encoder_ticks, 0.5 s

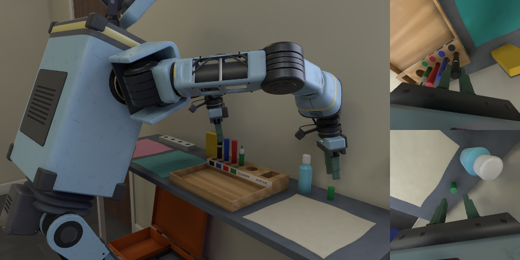R joints -48 120 47 80 -84 60 -121, 548 -512 88, 13 -11 -98, 65 76 0, 37. L joints 107 2 -89 87 -103 83 -139, 467 -98 130, 13 -13 -98, 71 71 0, 19. Torso joints 436. Base. Camera -398 -989 452, 62 75 -23, 77 -64 0
1504,3418,2578,2962,1088,2732,671,37,3264,2068,1036,3040,874,2989,464,19,436,0,0,2048

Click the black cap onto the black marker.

1501,3421,2579,2956,1091,2731,668,37,3244,2064,1020,3029,856,2970,459,10,436,0,0,2048
